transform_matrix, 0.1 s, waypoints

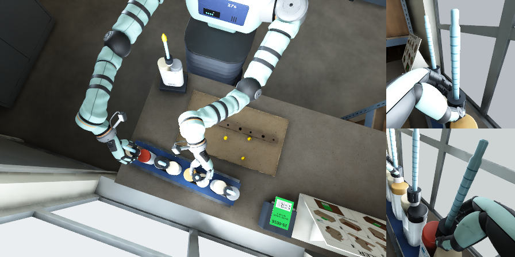R 706 -140 246, -16 44 -88, 94 34 0, 26, tips 12 18 105, 18 56 106, 3 56 106. L 718 101 248, 65 -14 -74, -22 -98 0, 27, tips 13 -19 105, 18 -59 105, 3 -58 105. Base. Camera 721 90 1061, -20 -7 -98, -31 95 0
right matrix: -0.303 0.939 -0.163 0.706 0.828 0.345 0.442 -0.140 0.471 -0.001 -0.882 0.246; gripper: 0.026; thumb: 0.012 0.018 0.105; index: 0.018 0.056 0.106; middle: 0.003 0.056 0.106
left matrix: 0.726 -0.216 0.653 0.718 -0.162 -0.976 -0.142 0.101 0.668 -0.003 -0.744 0.248; gripper: 0.027; thumb: 0.013 -0.019 0.105; index: 0.018 -0.059 0.105; middle: 0.003 -0.058 0.105
base: 0.000 0.000 0.000

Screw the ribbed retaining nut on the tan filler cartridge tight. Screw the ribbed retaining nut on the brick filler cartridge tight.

right matrix: -0.281 0.947 -0.153 0.706 0.836 0.320 0.446 -0.140 0.472 -0.002 -0.882 0.245; gripper: 0.010; thumb: 0.013 0.035 0.100; index: 0.017 0.048 0.103; middle: 0.003 0.053 0.104
left matrix: 0.728 -0.229 0.646 0.719 -0.175 -0.973 -0.148 0.102 0.663 -0.006 -0.749 0.247; gripper: 0.010; thumb: 0.014 -0.034 0.101; index: 0.018 -0.050 0.104; middle: 0.003 -0.054 0.104
